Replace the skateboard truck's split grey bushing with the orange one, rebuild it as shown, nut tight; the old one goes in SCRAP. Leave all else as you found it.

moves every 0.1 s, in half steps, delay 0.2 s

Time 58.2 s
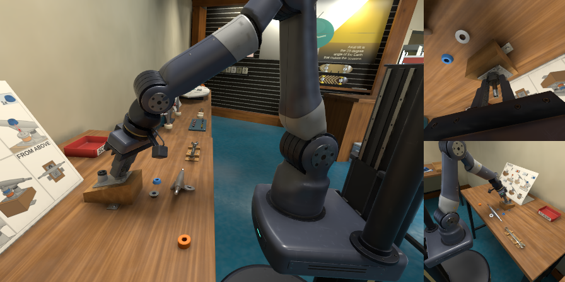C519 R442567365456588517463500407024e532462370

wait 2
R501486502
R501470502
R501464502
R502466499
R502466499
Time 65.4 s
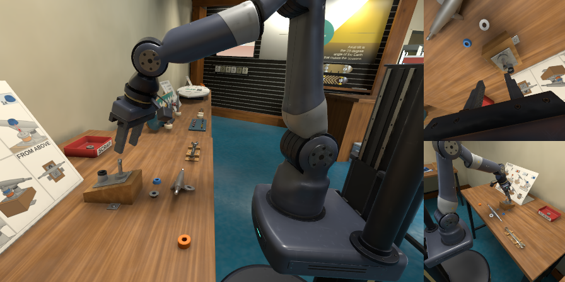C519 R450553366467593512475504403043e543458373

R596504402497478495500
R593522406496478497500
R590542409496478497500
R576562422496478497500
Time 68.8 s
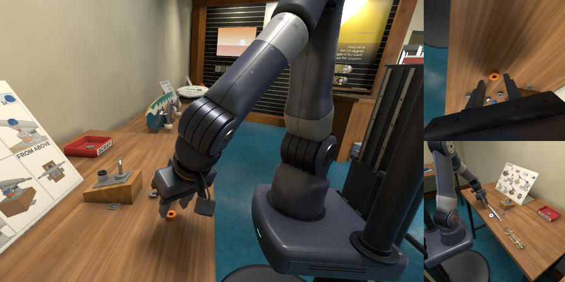C519 R480576343473591532423500436039e541461359

R498500501500500500496
R495514504
R493526510
R492528511
R493522510
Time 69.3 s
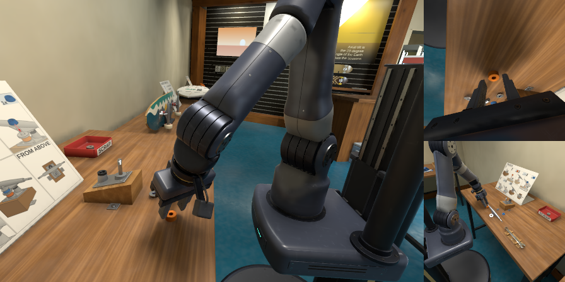C519 R479579344473591532423500436035e540461359

R498512505
hold
hold
R501498502500500500464
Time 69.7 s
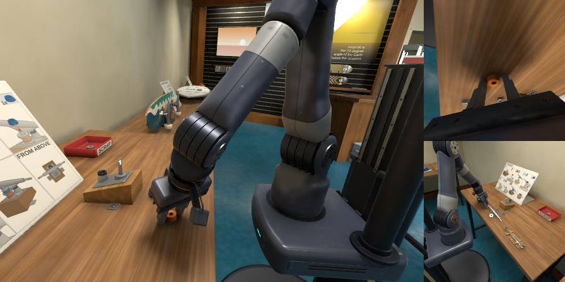C519 R478583345473591533423500436035e536462357

hold
hold
hold
hold
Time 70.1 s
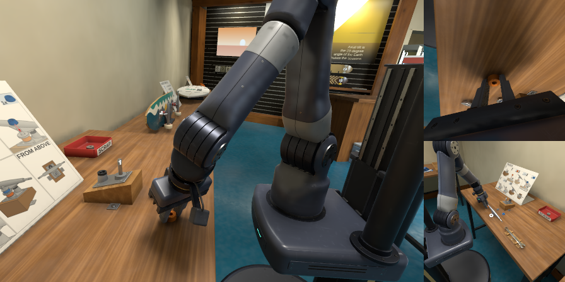C519 R478582345473591533423500436024e536462357

hold
R508478494
R515454484
R519438480
R518430481500498500500
R500422491500494500500
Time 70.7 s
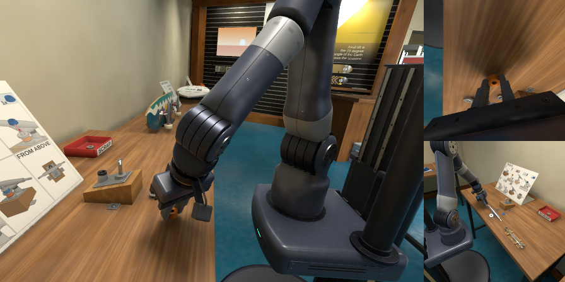C519 R480576343473591533424500436024e543460360

R477422508499488498500
R450436530499482498500
R429450546500478500500
R415468555500476500500
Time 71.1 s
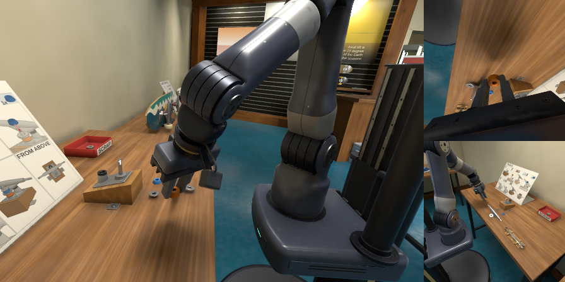C519 R478560342471591530428500430024e550457367

R412482557501476502500
R411496559501476502500
R415506555501476502500
R427508547501480502500
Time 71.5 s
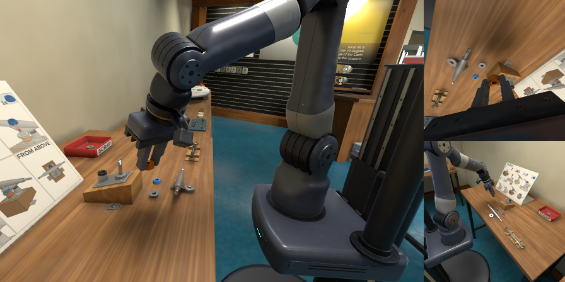C519 R462554352468591525440500420024e548458369

R441508539502484504500
R458506528501488502500
R474504519501492502500
R488500508
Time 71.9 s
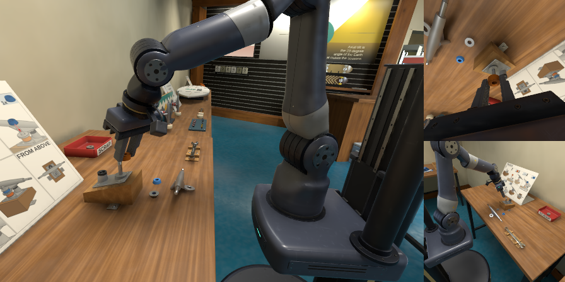C519 R446555362463591520452501412024e539460370

R497500504
hold
hold
hold
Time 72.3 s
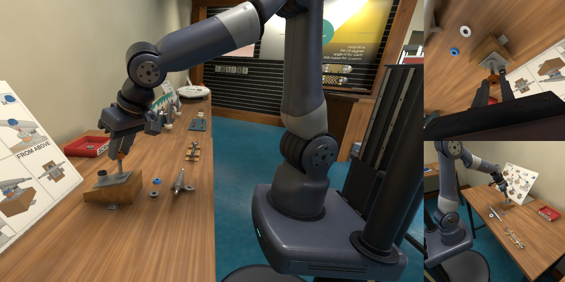C519 R442556365462590519455501410024e537460370

hold
R504500500
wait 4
R501500502
R501504502
R501508502
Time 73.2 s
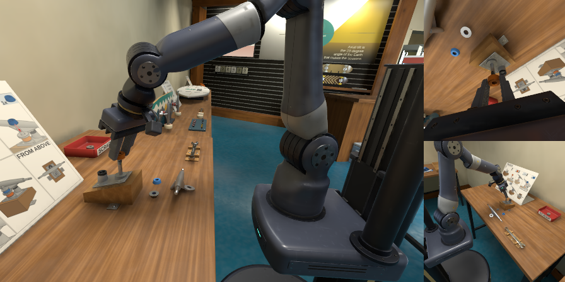C519 R443556365462590519455501410024e537460370

R501510502
R503510501
R503512501
R503512501
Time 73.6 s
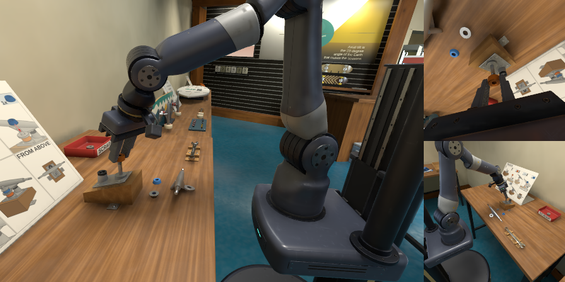C519 R443558365462590519455500410024e536461370

R503510501
R503510501
R503510501
R503512501
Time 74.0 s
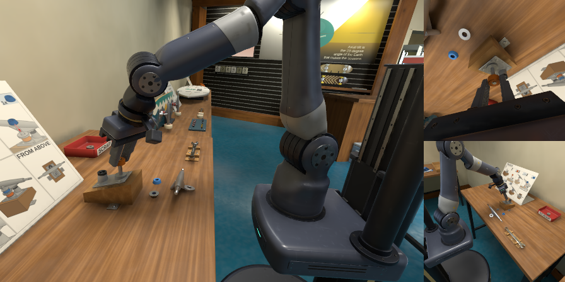C519 R443560365462590519455500410024e535461370

R503510501
R503510501
R503510501
R503512501
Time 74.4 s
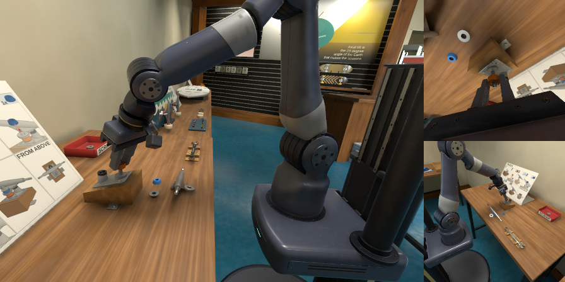C519 R443563365462590519455500410024e534461370

R503510501
R503510501
R503510501
R503512501
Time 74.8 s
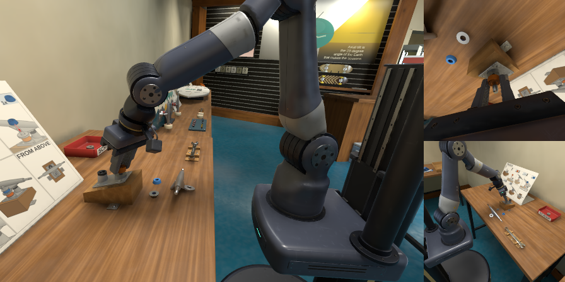C519 R443565365462590519455500410024e532462369

R503508501
hold
R503500501
hold
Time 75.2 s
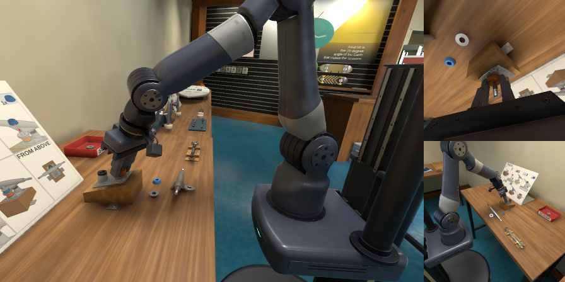C519 R443567365462590519455501410024e531462369

hold
R503500501499500498510
R503500501499500498507
hold
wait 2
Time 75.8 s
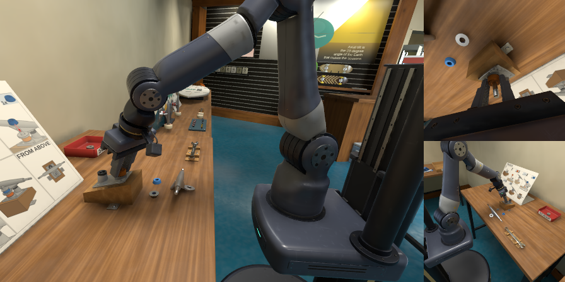C519 R443567365462591519455500410024e531462369

hold
R501492502
R501478502
R501468502
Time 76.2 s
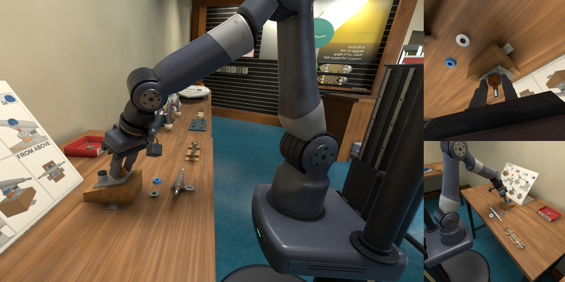C519 R443567365463591519456501410031e531462369

R500466500
R500466500
R500468500
R511470504492508502503
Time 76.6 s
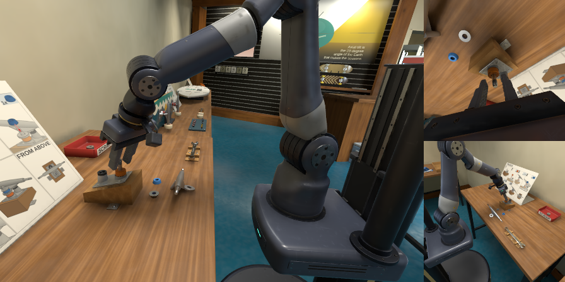C519 R443560365463591519456501410031e535461370

R528470509478524501500
R554476517466540498500
R577486524459548497500
R590498527455554494500
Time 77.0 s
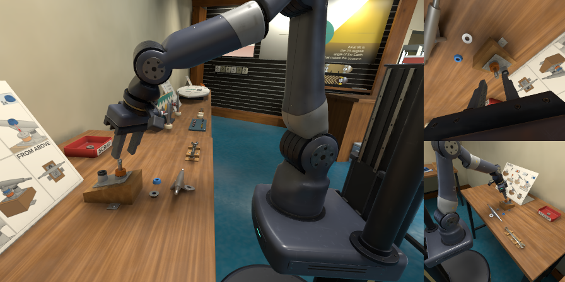C519 R447555366464592514445491417034e539459372

R591510526456556490500
R586528524457558487500
R574544521457556485500
R559554517462550485500
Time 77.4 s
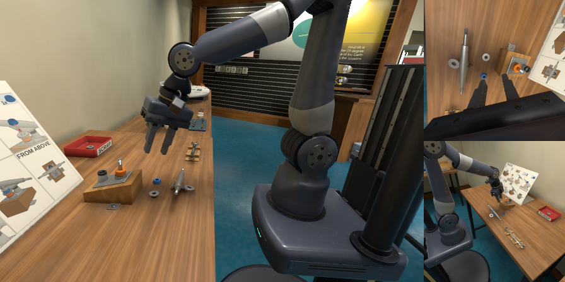C519 R468557372471596494414471458034e557456377

R543556513468544484500
R531548510476532487500
R521536508484522490500
R513522505490514493500
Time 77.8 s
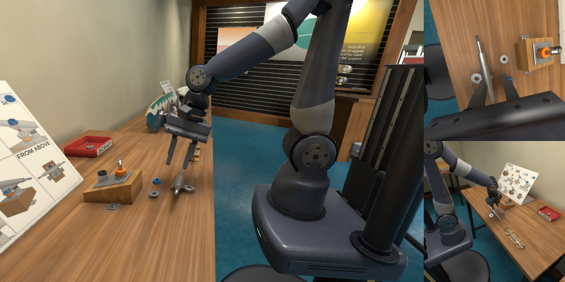C519 R478568374477595478403475495034e555456378

hold
hold
hold
R500514500502500499497
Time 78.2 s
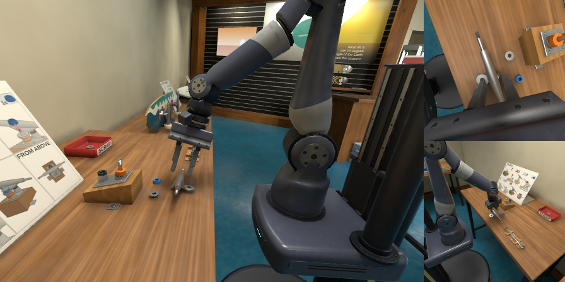C519 R480571375478594475402478502034e553457379

R499528498500500500497
R499532498
R500524500
R501514502
R501504502
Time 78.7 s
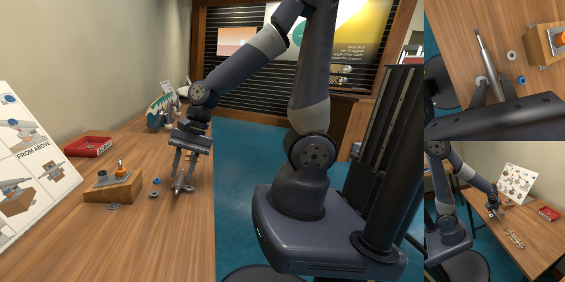C519 R479575375478595476402478502031e549457379

hold
R500498500500500500469
hold
hold
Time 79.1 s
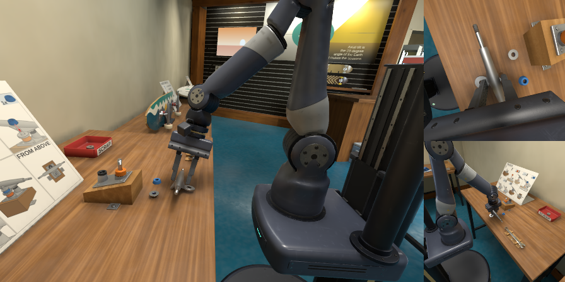C519 R479577375478594476402478502031e547458380

hold
hold
hold
R503486501
R500472500502500499500
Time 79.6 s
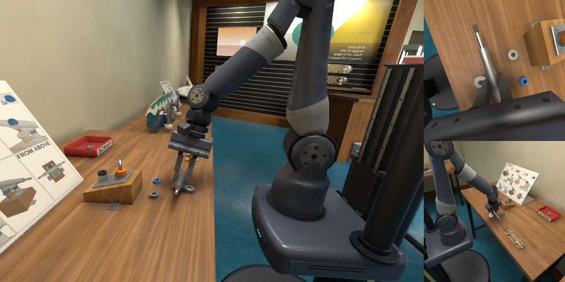C519 R479577375478594476402478502020e547458380

R493456499504500498500
R486446498505500496500
R478428495506500493500
R468414493509500491500
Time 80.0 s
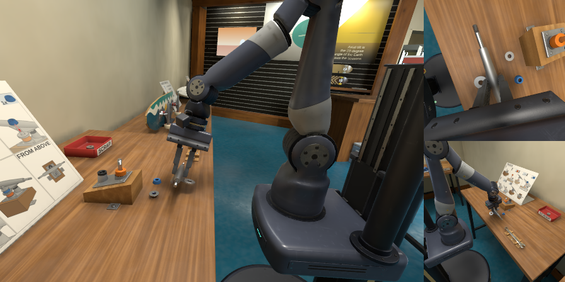C519 R478569374480595478402480502020e553457378

R453410489511500490500
R440422486511500490500
R423448481511500490500
R408472479511500490500
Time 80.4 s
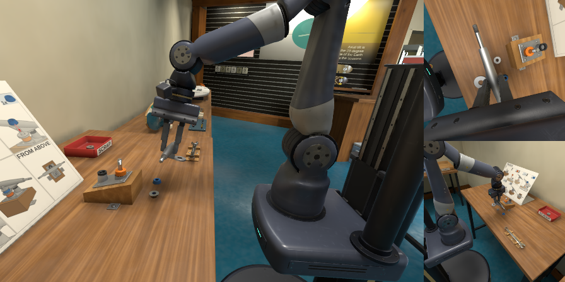C519 R470553372486598484401486501020e555456377

R401488478511500490500
R400498476509500491500
R411508480509500491500
R424518483509500491500
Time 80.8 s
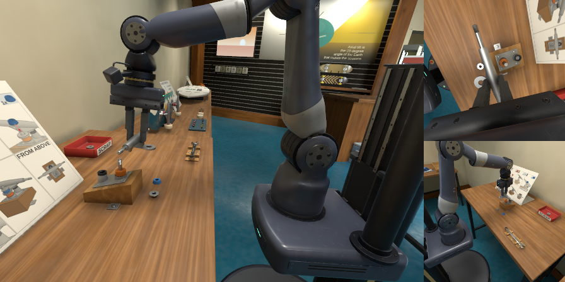C519 R450547368494600493400494500020e537460376

R453526489506500495500
R480528494505500497500
R496516500
R501504502
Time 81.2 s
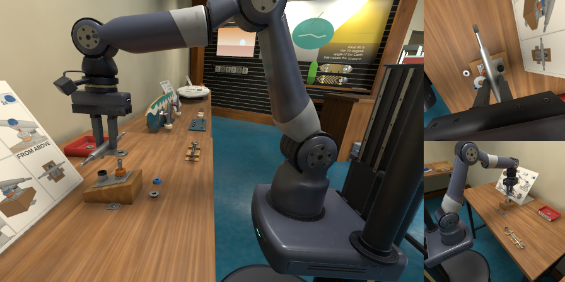C519 R436552364500600499400500500020e518468373

hold
hold
hold
hold
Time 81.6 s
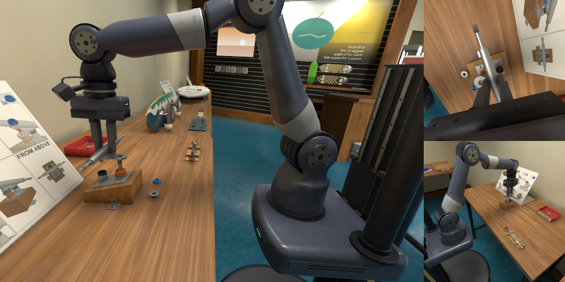C519 R436554364500600500400500500020e517469372

R503498501
R502500499
R502502499
R503506501
R503508501
R501508502
R501508502
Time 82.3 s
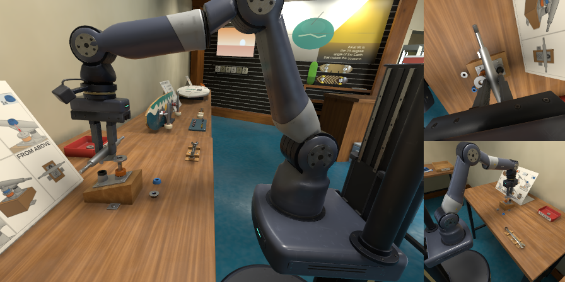C519 R436556364500600500400500500020e516469372

R503508501
R503508501
R503508501
R501508502
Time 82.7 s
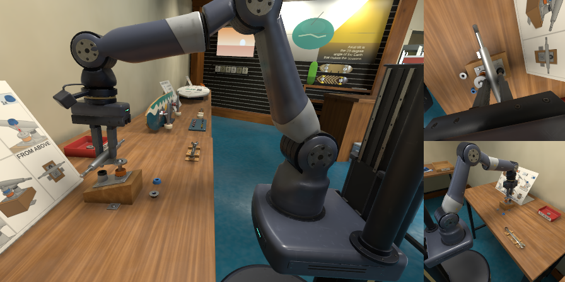C519 R436558364500600500400500500020e516470372

R501508502
R503508501
R503506501
R503506501
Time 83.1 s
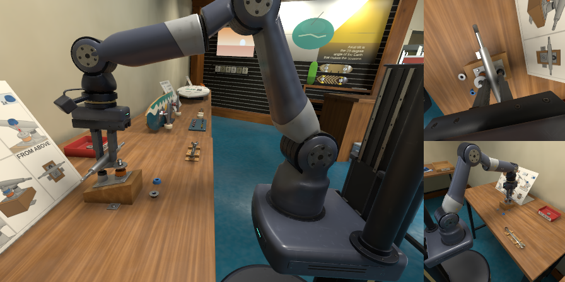C519 R436560364500600500400500500020e515470372

R503508501
R500506500
hold
hold
